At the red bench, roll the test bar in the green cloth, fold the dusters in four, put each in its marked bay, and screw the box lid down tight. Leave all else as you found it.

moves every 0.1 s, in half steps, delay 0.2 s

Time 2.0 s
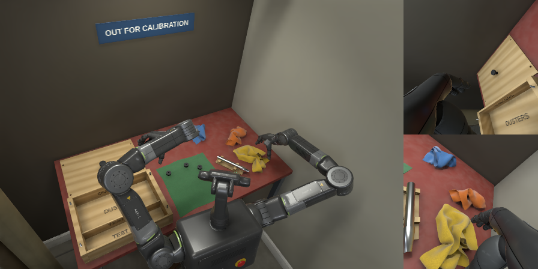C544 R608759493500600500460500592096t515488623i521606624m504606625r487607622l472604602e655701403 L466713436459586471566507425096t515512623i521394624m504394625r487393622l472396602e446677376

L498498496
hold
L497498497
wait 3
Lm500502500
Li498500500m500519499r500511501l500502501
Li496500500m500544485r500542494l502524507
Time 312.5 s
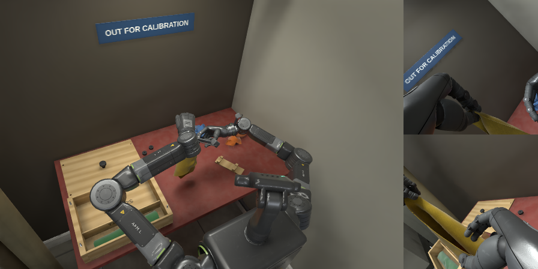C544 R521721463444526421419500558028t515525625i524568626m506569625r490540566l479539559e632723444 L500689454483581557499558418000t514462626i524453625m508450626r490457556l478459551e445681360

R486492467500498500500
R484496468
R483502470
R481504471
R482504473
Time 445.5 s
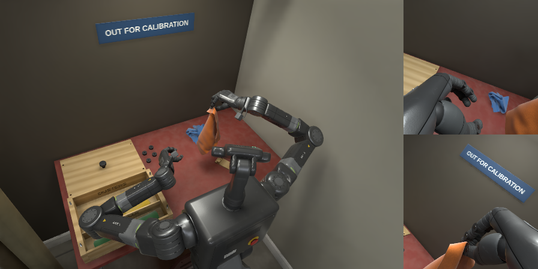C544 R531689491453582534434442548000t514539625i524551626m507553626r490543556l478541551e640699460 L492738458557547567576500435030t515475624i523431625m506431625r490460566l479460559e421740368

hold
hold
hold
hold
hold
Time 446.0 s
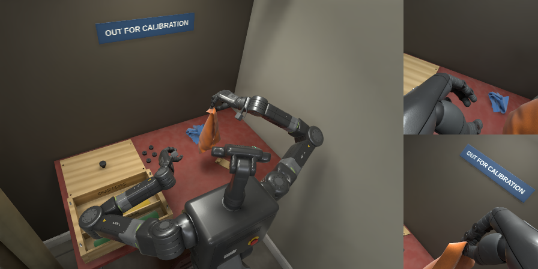C544 R531689491453582534434442548000t514539625i524551626m507553626r490543556l478541551e640699460 L492738458557547567576501435030t515475624i523431625m506431625r490460566l479460559e421740368

hold
hold
hold
hold
hold
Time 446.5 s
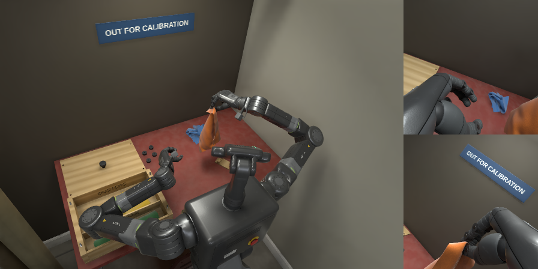C544 R531689491453582534434443548000t514539625i524551626m507553626r490543556l478541551e640699460 L492738458557547567576500435030t515475624i523431625m506431625r490460566l479460559e421740368

hold
hold
hold
hold
hold
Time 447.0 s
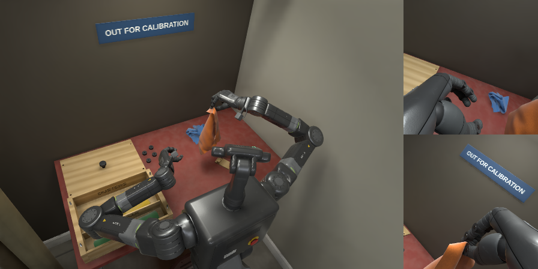C544 R531689491453582534434443548000t514539625i524551626m507553626r490543556l478541551e640699460 L492738458557547567576500435030t515475624i523431625m506431625r490460566l479460559e421740368

hold
hold
R499496498500502500500 L504494500501502497500
R497494499500504500500 L509490501
R495492498500506500500 L514486503503502497500
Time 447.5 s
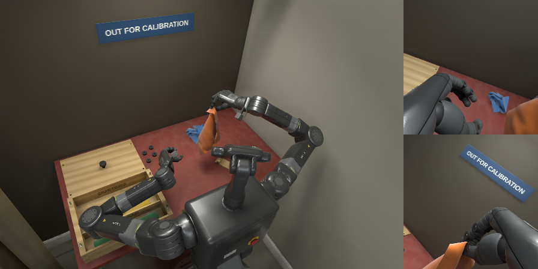C544 R531689491453582534434443548000t514539625i524551626m507553626r490543556l478541551e640699460 L492738458557547567576500435030t515475624i523431625m506431625r490460566l479460559e421740368

R495492498500506500500 L514484503503502497500
R496492500500508500500 L517482504503502497500
R496490500500508500500 L517482504503504497500
R495490498500508500500 L519480505505504496500
R495488498500508500500 L519480505505504496500
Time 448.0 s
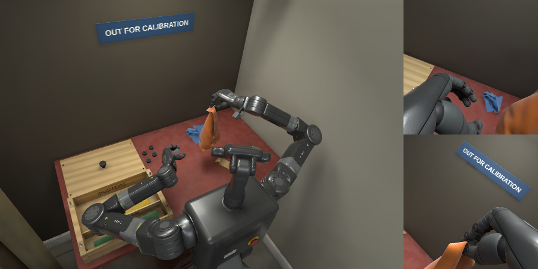C544 R531687492455582536437443552000t514539625i524551626m507553626r490543556l478541551e638698461 L496734459560544567575500433030t515475624i523431625m506431625r490460566l479460559e423741371

R493488499502510499500 L521478504505504496500
R494488500502510499500 L521478504505504496500e509492522
R495488498500510500500 L521478504505504496500
R495488498500510500500 L522476506505504496500
R493488499500510500500 L524476505505504496500
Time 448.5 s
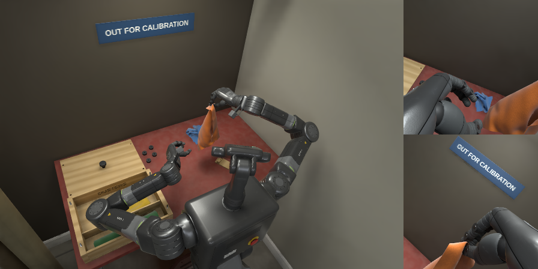C544 R530685492458582540441442556000t514539625i524551626m507553626r490543556l478541551e635696463 L502729461564539566572500431030t515475624i523431625m506431625r490460566l479460559e425741376

R493488499500510500500 L523476503505504496500
R494488500500510500500 L521476504505504496500
R496488500500510500500 L521476504505504496500
R495488498500510500500 L521478504505504496500
R495488498502508499500 L521478504503504497500
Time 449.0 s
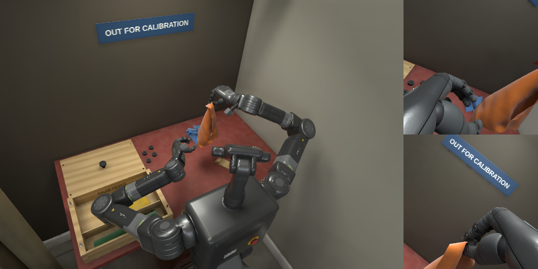C544 R529683493462582543446443562000t514539625i524551626m507553626r490543556l478541551e631694465 L508723463568534565569500428030t515475624i523431625m506431625r490460566l479460559e428740382

R495490498500508500500 L519480505503504497500
R495490498500508500500 L519480503505502496500e510492518
R495490498500508500500 L516482502505502496500e509494516
R495490498500506500500 L516484502503502497500
R495492498500506500500 L513486501503504497500
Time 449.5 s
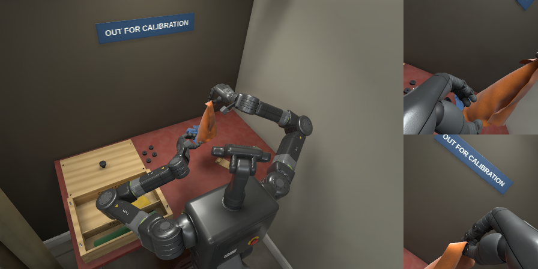C544 R528680493465582546451442566000t514539625i524551626m507554626r490543556l478541551e627691467 L514718464570530564567500426030t515475624i523431625m506431625r490460566l479460559e432739387

R497492497502506499500 L512486502
hold
L501494497
hold
hold
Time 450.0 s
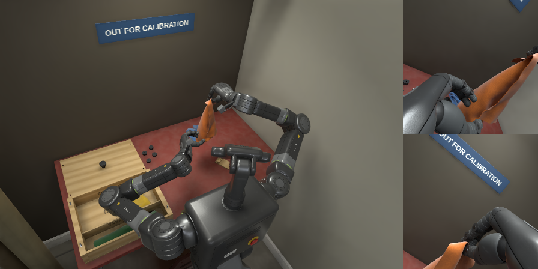C544 R527679494468582548454442567000t514539625i524551626m507554626r490543556l478541551e624689468 L517715465572528563566500425030t515475624i523431625m506431625r490460566l479460559e434739390

hold
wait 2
R497498497 L498500496
L496500495
hold
hold
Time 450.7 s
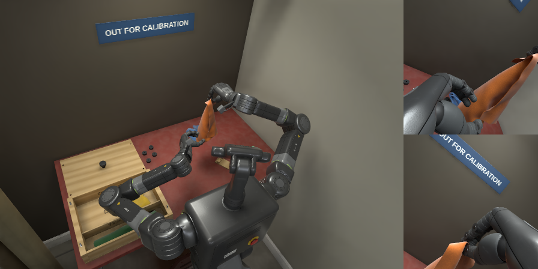C544 R527679494467582548454442567000t514539625i524551626m507554626r490543556l478541551e624689468 L517715465572528563566500425030t515475624i523431625m506431625r490460566l479460559e434739390

hold
hold
hold
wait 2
L505500502502498499500
L510502509
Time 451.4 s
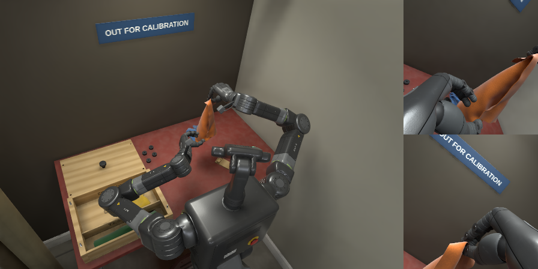C544 R527679494467582548454442567000t514539625i524551626m507554626r490543556l478541551e624689468 L516716465572528563566500425030t515475624i523431625m506431625r490460566l479460559e433739390

L514504512501496497500
L516504513501494497500
L517506515501494497500
L518508516502494499500e524504520
L518508516502492499500
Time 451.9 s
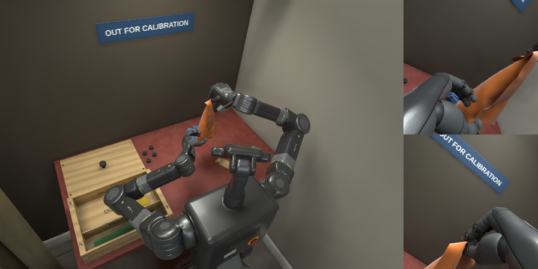C544 R527679494468582548454442567000t514539625i524551626m507554626r490543556l478541551e624689468 L520717468570526566568500427030t515475624i523431625m506431625r490460566l479460559e437741393

L520506516502492499500
L520506516501494497500
L520506516501494497500
L521506513
L518504512
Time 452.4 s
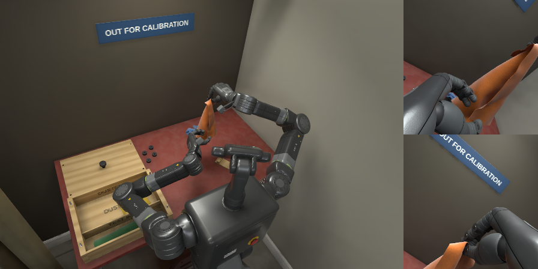C544 R527679494468582548454442567000t514539625i524551626m507554626r490543556l478541551e624689468 L525719473567524570572499431030t515475624i523431625m506431625r490460566l479460559e444743398

L515502511e514496512
L515502509
L514500507
L513502505
L510500504
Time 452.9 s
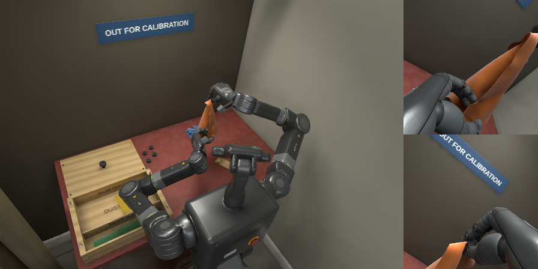C544 R527679494467582548454442567000t514539625i524551626m507554626r490543556l478541551e624689468 L529720477566524571573499432030t515475624i523431625m506431625r490460566l479460559e450743402

L508500503
hold
L501498497
hold
hold
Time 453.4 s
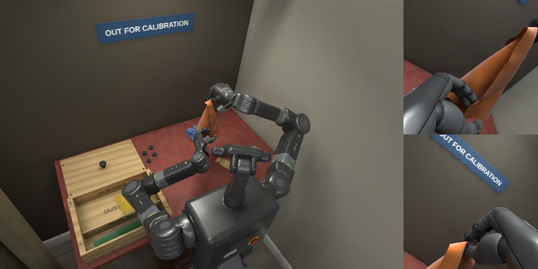C544 R527679494467582548454442567000t514539625i524551626m507554626r490543556l478541551e624689468 L532721479566524571573499432030t515475624i523431625m506431625r490460566l479460559e452744403

hold
hold
hold
hold
hold
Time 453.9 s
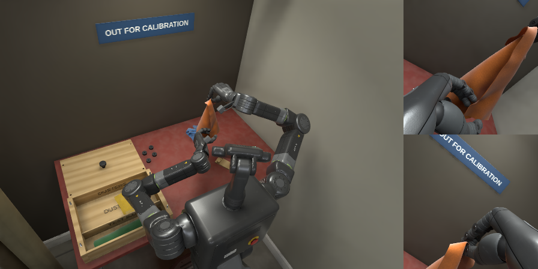C544 R527679494467582548454442567000t514539625i524551626m507554626r490543556l478541551e624689468 L532721479566524571573499432030t515475624i523431625m506431625r490460566l479460559e452744403

hold
hold
hold
hold
hold
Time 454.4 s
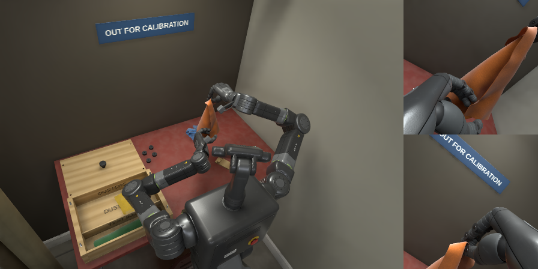C544 R527679494467582548454442567000t514539625i524551626m507554626r490543556l478541551e624689468 L532721479566524571573499432030t515475624i523431625m506431625r490460566l479460559e452744403

hold
L500498496
L504498494
L506498493
L508498494
L508500494
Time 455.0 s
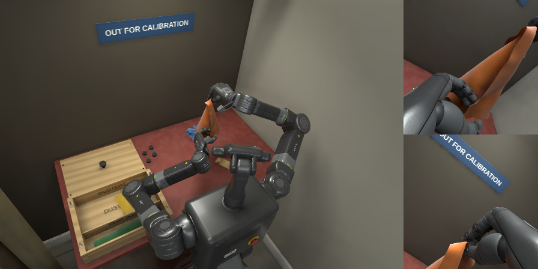C544 R527679494467582548454442567000t514539625i524551626m507554626r490543556l478541551e624689468 L532721478566524571573499432030t515475624i523431625m506431625r490460566l479460559e453744403

L509500496
L508500499
L508500499
L508500499
L506500500
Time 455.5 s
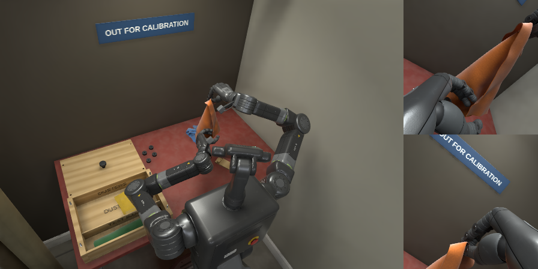C544 R527679494467582548454442567000t514539625i524551626m507554626r490543556l478541551e624689468 L535721478566524571573499432030t515475624i523431625m506431625r490460566l479460559e455744404

hold
hold
hold
hold
hold
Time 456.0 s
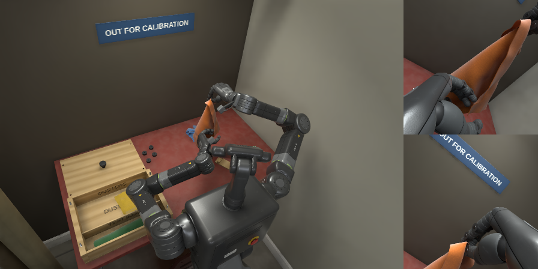C544 R527679494467582548454442567000t514539625i524551626m507554626r490543556l478541551e624689468 L536722478566524571573499432030t515475624i523431625m506431625r490460566l479460559e456745405

hold
hold
hold
hold
hold
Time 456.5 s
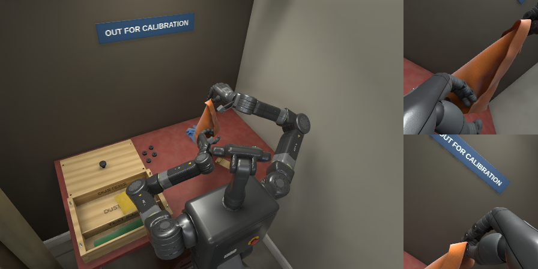C544 R527679494467582548454442567000t514539625i524551626m507554626r490543556l478541551e624689468 L536722478566524571573499432030t515475624i523431625m506431625r490460566l479460559e456745405

hold
L497492499e498490505
L496488500e496488506
L494484500e498488505
L493480499e498488505
L493478499
L492478501
L492476501500498500500
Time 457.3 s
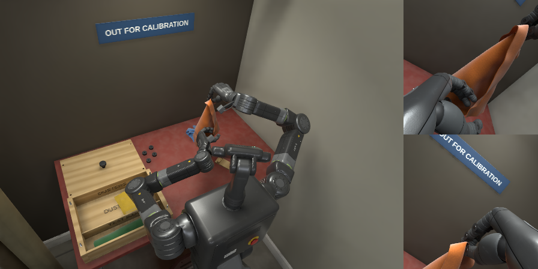C544 R527679494467582548454442567000t514539625i524551626m507554626r490543556l478541551e624689468 L535719479566524571573499432030t515475624i523431625m506431625r490460566l479460559e455742406

L492476501501496502500
L492476501503496501500
L494478500502496499500
L494480500500496500500
L496484500
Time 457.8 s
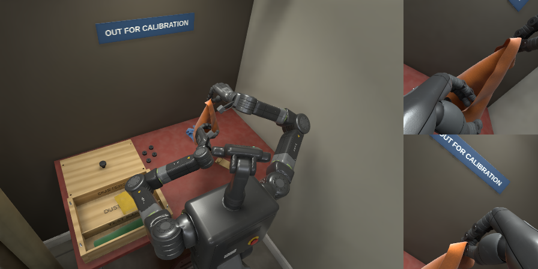C544 R527679494467582548454442567000t514539625i524551626m507554626r490543556l478541551e623689468 L533714480564524573575500434030t515475624i523431625m506431625r490460566l479460559e455739407

L497488499
hold
hold
L498498496
hold
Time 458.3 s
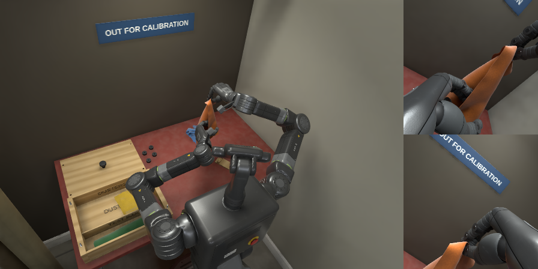C544 R527679494467582548454442567000t514539625i524551626m507554626r490543556l478541551e623689468 L532711481563524574576500435030t515475624i523431625m506431625r490460566l479460559e456738409

hold
hold
hold
hold
hold
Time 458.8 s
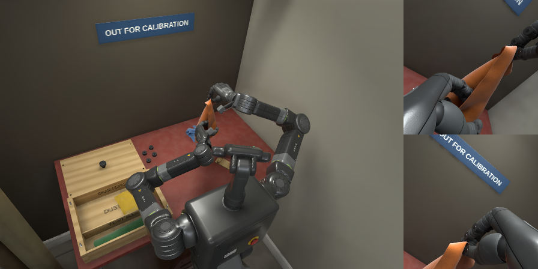C544 R527679494467582548454442567000t514539625i524551626m507554626r490543556l478541551e623689468 L532711481563524574576500435030t515475624i523431625m506431625r490460566l479460559e456738409

hold
hold
hold
hold
hold
